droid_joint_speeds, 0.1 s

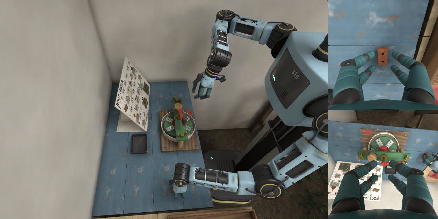R joints 85 42 -89 126 70 -85 -17, 413 -87 301, 26 5 -97, -20 98 0, 23, tips 18 -20 131, 19 20 131, -19 19 131, -19 -20 131. L joints 23 22 -23 65 28 -81 -74, 492 295 17, 0 0 -100, -11 99 0, 33, tips 18 25 131, 19 -25 131, -19 -25 131, -19 25 131. Torso joints 875. Base. Camera 568 529 959, 1 -61 -79, -100 -5 2

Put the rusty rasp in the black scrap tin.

[0.00, 0.00, 0.00, 0.00, 0.00, 0.00, 0.00, 0.79, 0.000, 0.000, 0.000, 0.000, 0.000, 0.000, 0.000, 0.000, 0.000, 0.000, 0.000, 0.000, 0.04, -0.03, -0.01, -0.05, -0.01, 0.01, 0.00, 0.70, 0.000, 0.000, 0.000, 0.000, 0.000, 0.000, 0.000, 0.000, 0.000, 0.000, 0.000, 0.000, 0.000, 0.000, 0.000, 0.00]
